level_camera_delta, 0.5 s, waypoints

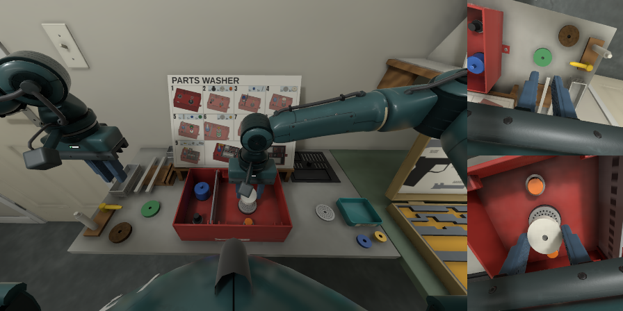R 43 382 261, -1 100 0, -100 -1 2, 46. L -272 276 235, 0 100 1, -100 0 2, 20. Base. Head 0 42. Camera 478, 0 67 74, 100 0 0

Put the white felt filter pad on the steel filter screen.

R500544500500499499501 L500501501500500500500 B500500500
